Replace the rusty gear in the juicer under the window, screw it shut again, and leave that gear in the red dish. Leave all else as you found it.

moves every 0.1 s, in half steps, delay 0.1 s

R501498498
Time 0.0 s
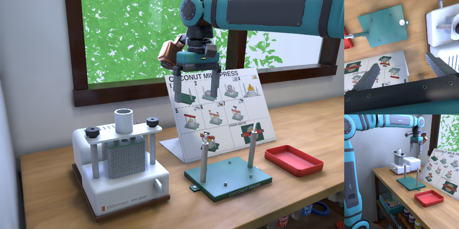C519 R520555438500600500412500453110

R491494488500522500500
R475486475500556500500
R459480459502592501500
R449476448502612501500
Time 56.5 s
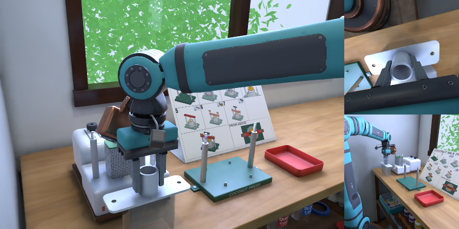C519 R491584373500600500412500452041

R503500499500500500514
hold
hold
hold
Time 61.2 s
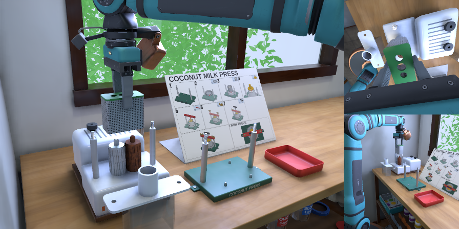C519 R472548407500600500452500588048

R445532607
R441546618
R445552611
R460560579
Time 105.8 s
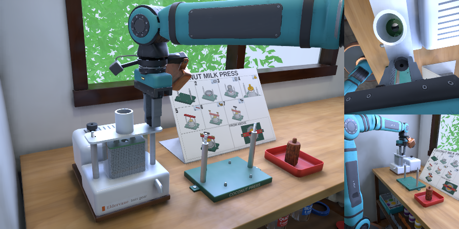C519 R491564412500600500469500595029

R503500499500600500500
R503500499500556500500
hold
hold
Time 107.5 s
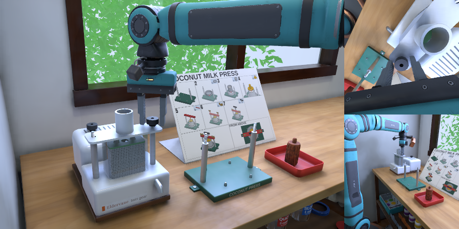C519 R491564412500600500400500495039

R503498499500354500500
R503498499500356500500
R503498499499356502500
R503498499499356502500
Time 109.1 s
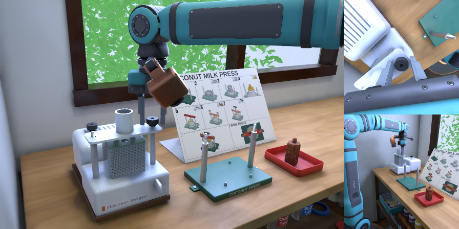C519 R491564412500600500597500525039

R503498499500454500461
R503498499500528500500
R503498499500588500500
R503498499500628500500
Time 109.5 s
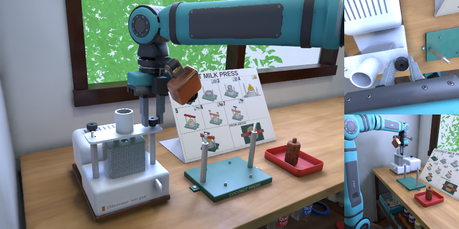C519 R491564412500600500593500538029

R503498499500644500500
R503498499500646500500
R503498499500646500500
R503498499500644500500
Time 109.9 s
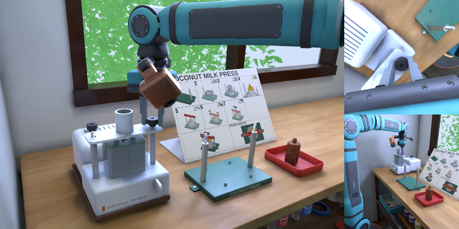C519 R491564412500600500594500467029

R503498499500644500500
R503498499499644502500
R503498499499646502500
R503498499500646500500
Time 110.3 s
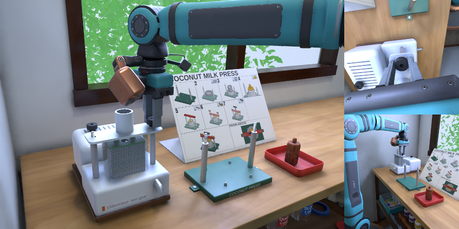C519 R491564412500600500539500408029

R503498499500646500500
R503498499502646501500
R503498499502646501500
R503498499502644501500
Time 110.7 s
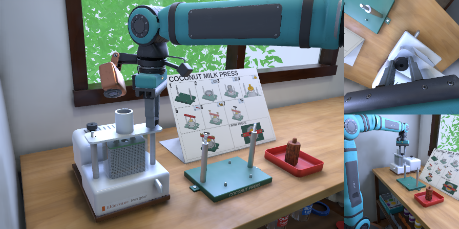C519 R491564412500600500458500409029

R503498499502644501500
R503498499502644501500
R503498499502646501500
R502498501502646501500
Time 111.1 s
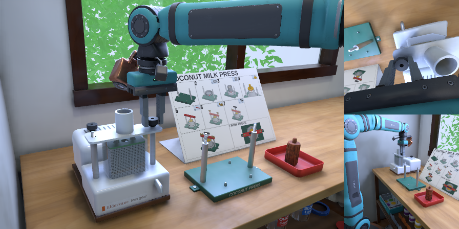C519 R491564411500600499402500480029

R503498499502646501500
R503498499502644501500
R504498500502644501500
R504498500500644500500
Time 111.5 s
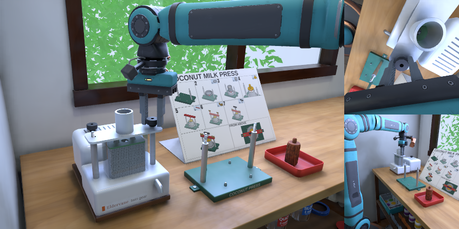C519 R491564412500600500414500551029

R504498500500646500500
R504498500500646500500
R504498500500638500500
R504498500500598500500
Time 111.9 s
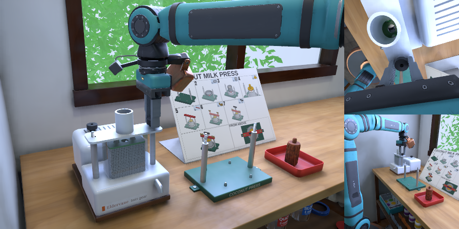C519 R491564412500600500480500598029

R504498500500554500500
hold
hold
hold
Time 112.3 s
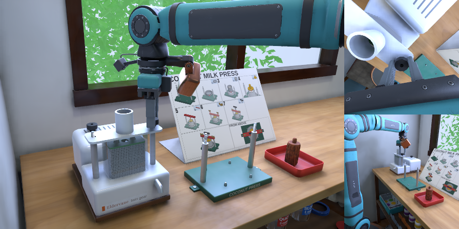C519 R491564412500600500513501599029

hold
R504498500501452498510
R504498500501406498500
R503498499500368500500
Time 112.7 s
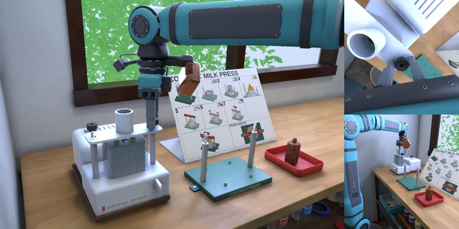C519 R491565412500600500493500600039

R501498498500358500500
R501496498500356500500
R503496499502354501500
R503496499502354501500
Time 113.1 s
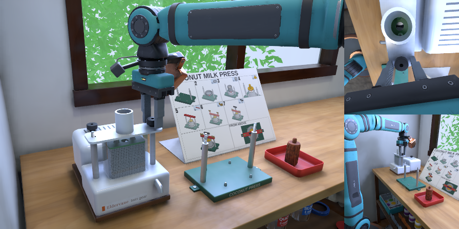C519 R491564412501600500422501563039

R503498499499354502500
R503498499500354500500
R503498499500356500500
R503498499500356500500
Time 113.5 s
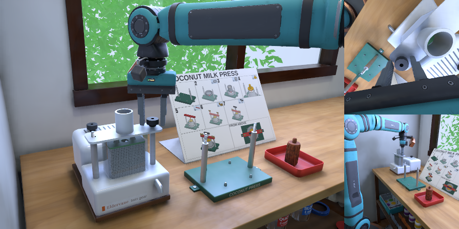C519 R491565412500600500401500484039

R504498497500356500500
R503498499500354500500
R503498499500354500500
R503496499500354500500
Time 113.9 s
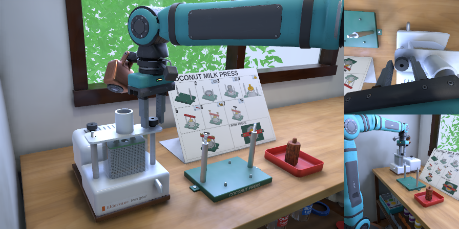C519 R491565412500600500445501416039

R503498499498356499500
R503498499498356499500
R503498499498356499500
R503496499499354502500
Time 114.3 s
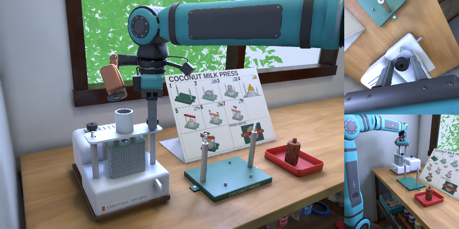C519 R491565412500600500525500403039

R503496499500354500500
R503496499500354500500
R503498499500356500500
R501498498498356499500
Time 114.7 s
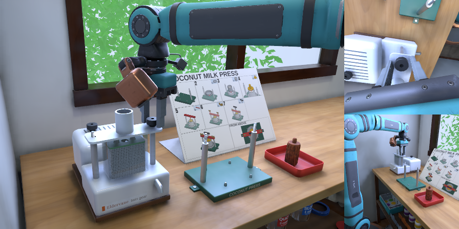C519 R491564412500600500589500454039

R503498499500356500500
R501498498501356498500
R503498499500362500500
R503498499501400498500
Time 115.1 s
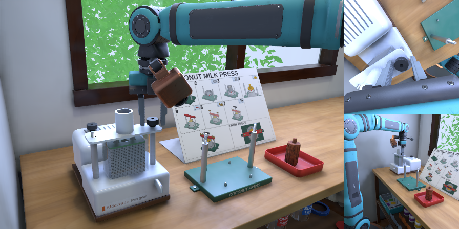C519 R491564412500600500594500534039

R503498499500454500460
R503498499500528500500
R503498499500588500500
R503498499500628500500
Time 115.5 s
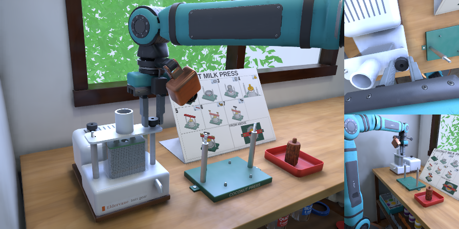C519 R491565412500600500596500529029

R503498499500644500500
R503498499500646500500
R503498499500646500500
R503498499500644500500
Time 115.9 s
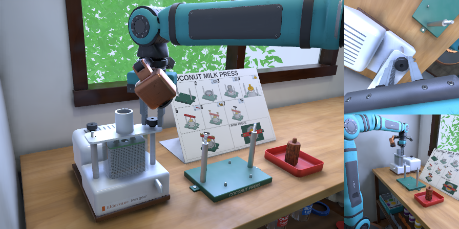C519 R491565412500600500590500457029

R503498499500644500500
R503498499500644500500
R503498499500646500500
R503498499500646500500
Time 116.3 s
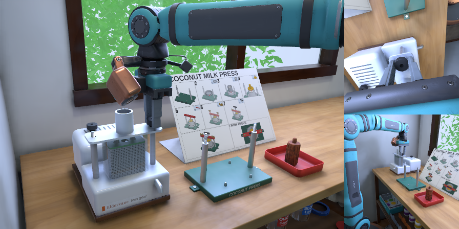C519 R491565412500600500529500404029

R503498499500646500500
R503498499500646500500
R503498499500644500500
R503498499502644501500
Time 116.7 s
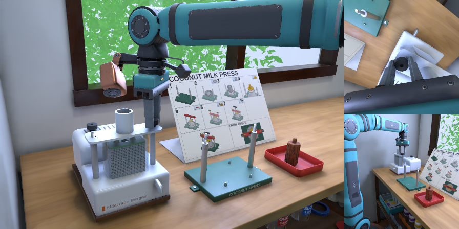C519 R491565412500600500440500420029

R503498499502644501500
R503498499502646501500
R502498501502646501500
R502498501502646501500
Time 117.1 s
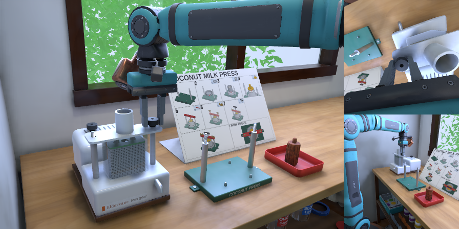C519 R491565411500600500402500480029

R502498501502644501500
R502498501502644501500
R504498500502646501500
R504498500502646501500
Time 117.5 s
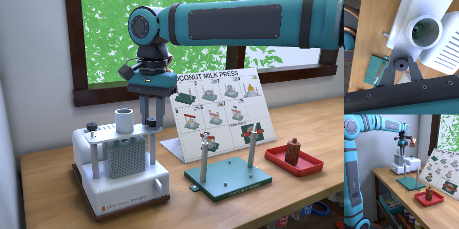C519 R491565411500600499419500559029

R504498500502646501500
R504498500502644501500
R504498500500638500500
R504498500500598500500
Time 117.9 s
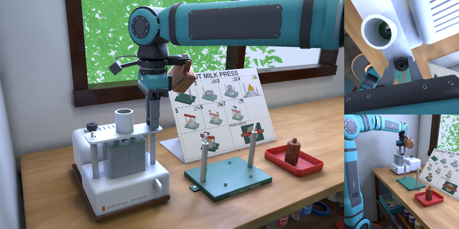C519 R491565412500600500489500599029

R504498500500554500500
hold
hold
hold
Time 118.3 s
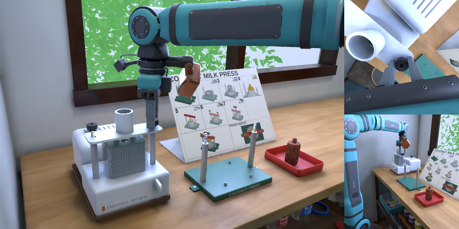C519 R491565412500600500513500599029

hold
R504498500501454498510
R504498500501410498500
R503498499500372500500
R501496498500362500500
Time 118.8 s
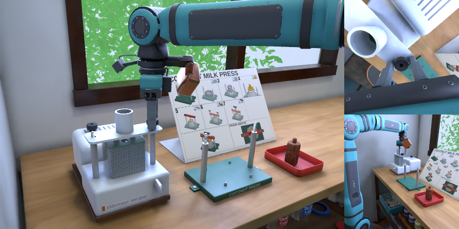C519 R491565412500600500485500599039

R501496498500360500500
R503496499502358501500
R503498499500358500500
R503498499500358500500
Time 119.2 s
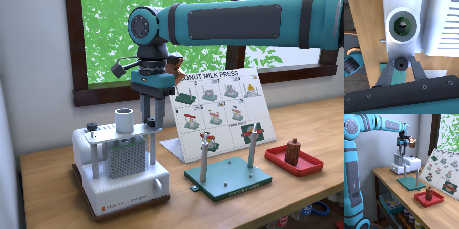C519 R491565412500600500418500557039

R503498499500360500500
R503498499499360502500
R504496497499360502500
R504498497499360502500
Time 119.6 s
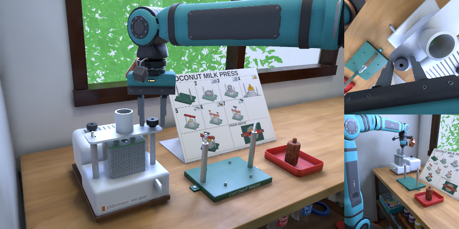C519 R491565412500600500402500480039

R503498499500360500500
R503498499500360500500
R503498499500360500500
R503496499500360500500
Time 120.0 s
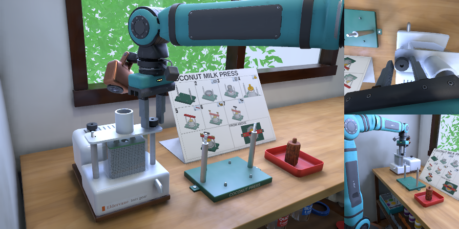C519 R491565412500600500455500411039

R503496499500360500500
R503498499500360500500
R503498499500360500500
R503498499500366500500
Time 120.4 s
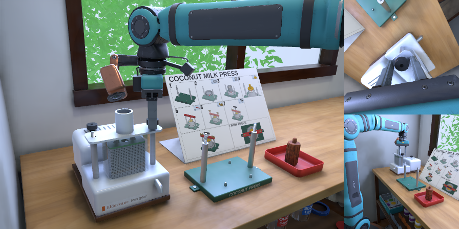C519 R491565412500600500524500403039

R503498499498404499500
R503498499498456499460
R503498499498528499500
R503498499500586500500
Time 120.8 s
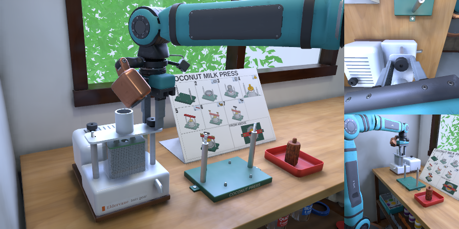C519 R491565412500600500568500427030

R503496499500622500500
R503498499500638500500
R503498499502640501500
R503498499502642501500
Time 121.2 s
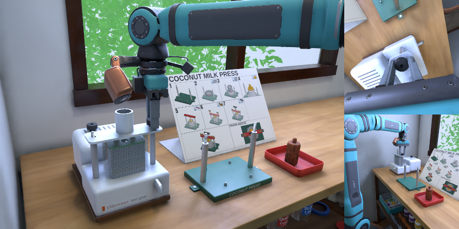C519 R491565412500600500508500400029

R502498501502640501500
R502498501502640501500
R502498501502640501500
R502498501502640501500
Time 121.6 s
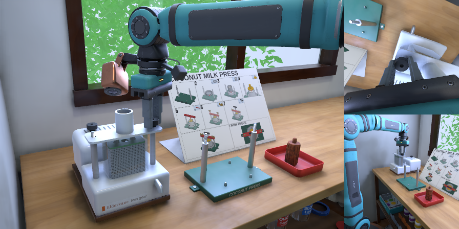C519 R491565411500600499427500432029

R502498501502640501500
R502498501502640501500
R502498501502642501500
R503498502502642501500
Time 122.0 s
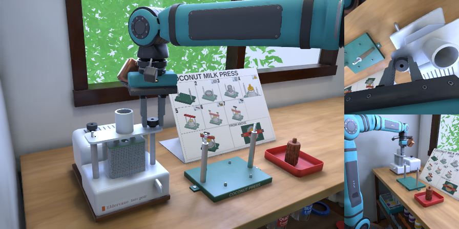C519 R491565411500600499400500496029

R503498502502642501500
R503498502500640500500
R504498500500640500500
R503498499500638500500
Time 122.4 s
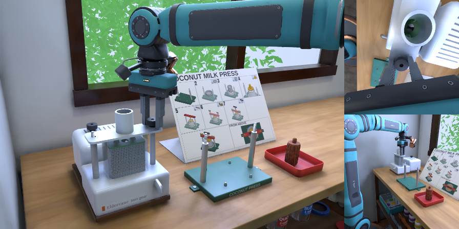C519 R491565412500600500428500569029

R501498498500628500500
R501498498500612500500
R501498498500588500500
R502498501500566500500
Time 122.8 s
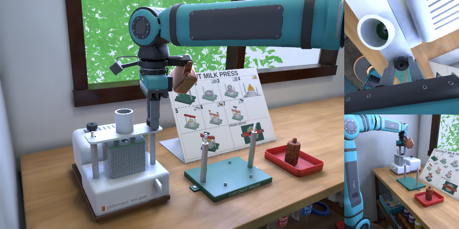C519 R491565412500600500489500599030

R503498499500542500500
hold
hold
hold
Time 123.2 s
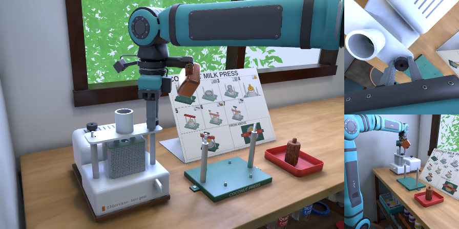C519 R491565412500600500511500599029

hold
R503498499500502500513
hold
hold
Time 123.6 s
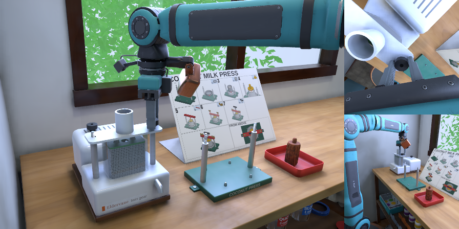C519 R491565412500600500512500599042

hold
R503476499
R503442499
R493424505500486500500
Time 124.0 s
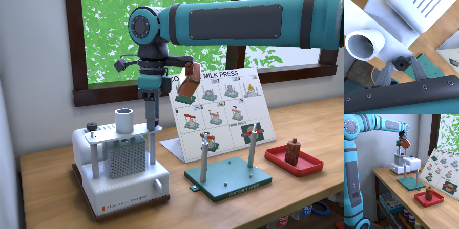C519 R491562412500600500512500599042

R476436514500460500500
R453472526500426500500
R433504538500396500500
R422524546500376500500
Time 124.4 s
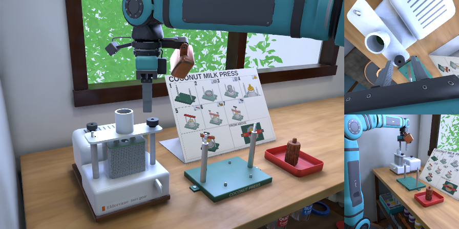C519 R483556416500600500470500596042

R416532547500368500500
R416534547500364500500
R416534547502364501500
R418534548501364503500
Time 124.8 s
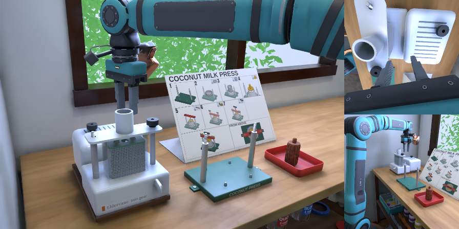C519 R468562424501600500412501547042

R417532550499364502500
R417534550499364502500
R415534549500364500500
R420532545501372503500
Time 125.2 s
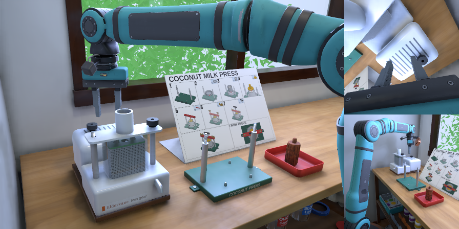C519 R456567431501600500402501481042

R430526539501386503500
R449518529499416502500
R472510517500450500500
R492502507
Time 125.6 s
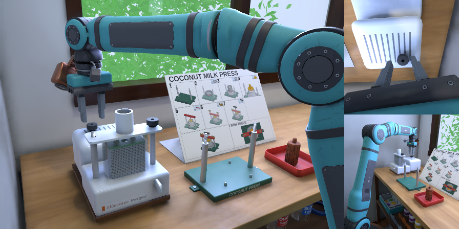C519 R446571437500600500426500433042

hold
hold
hold
R503518499
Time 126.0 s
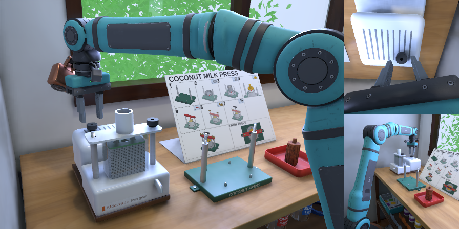C519 R446571437500600500428500431042

R504536497
R504542497
R501532498
R503516499
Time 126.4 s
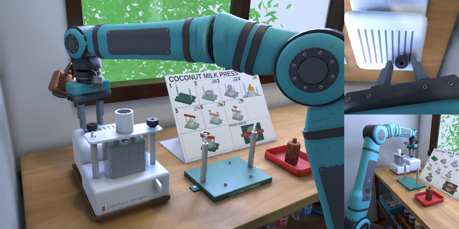C519 R446578437500600500428500431042

R503506499501500503460
R503500499501500503460
R503496499500500500466
R503496499500500500500
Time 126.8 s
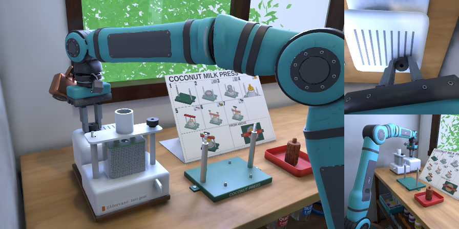C519 R446579437500600500428500431030

hold
hold
hold
hold
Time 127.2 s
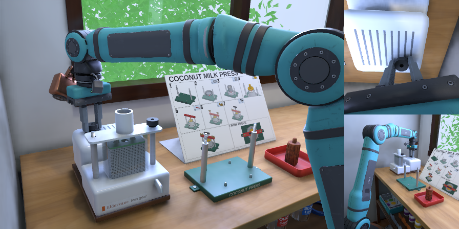C519 R446579437500600500428500431029

R502454497500498500500
R504412493500490500500
R507376479500458500500
R514378462500422500500
R519410446500388500500
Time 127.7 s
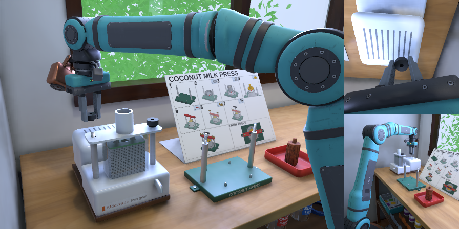C519 R446563435500600500442500419029

R522450437500370500500
R522482432500360500500
R522496432500358500500
R520500431500356500500
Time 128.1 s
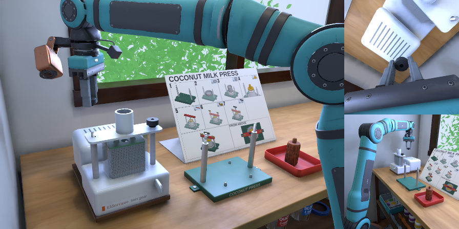C519 R449557425500600501505501400029

R522502432498356499500
R523504430499356497500
R523502430499356497500
R523502430500356500500
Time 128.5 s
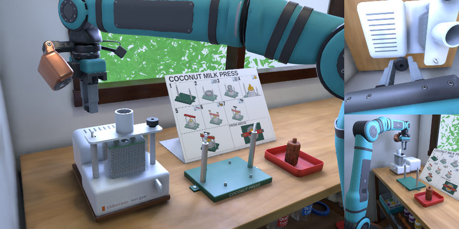C519 R452558414500600500577500436029

R523500430500354500500
R523500430500354500500
R522502432501356498500
R520502436501368498500
